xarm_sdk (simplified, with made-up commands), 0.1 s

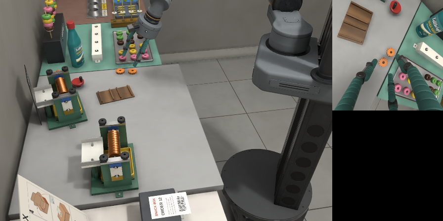R 670 -11 78, 43 8 -90, 88 17 43, 65. Base. Camera 139 1141 821, 24 -73 -64, -95 -31 0
arm.set_servo_cartesian([670.1, -10.9, 77.9, 154.2, 0.0, 100.9])
arm.set_gripper_position(429)
base.move(0.0, 0.0, 0.0)

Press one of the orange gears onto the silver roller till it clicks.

arm.set_servo_cartesian([669.8, -10.3, 78.2, 154.3, 0.0, 100.9])
